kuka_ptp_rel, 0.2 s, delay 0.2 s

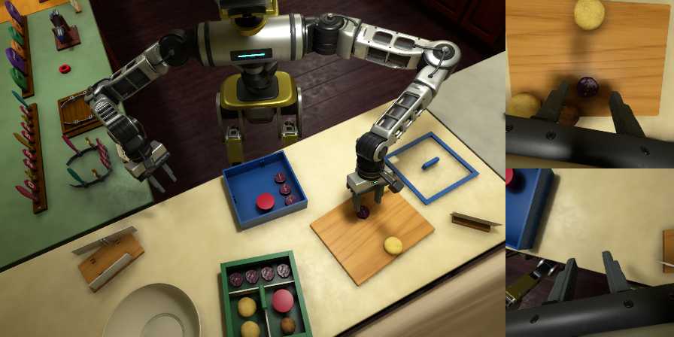R joints 24 65 -16 123 -101 91 -10, 388 -276 158, 22 26 -94, 77 -64 0, 36. L joints 90 64 -106 111 -113 69 72, 455 309 89, 28 10 -96, 33 -94 0, 57. Torso joints 416. Base. Camera 854 44 940, -54 -7 -84, 1 100 -9

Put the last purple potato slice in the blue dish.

L: PTP_REL {A1 -2.65, A2 -1.09, A3 -0.64, A4 -1.72, A5 -2.19, A6 -2.42, A7 0.97}
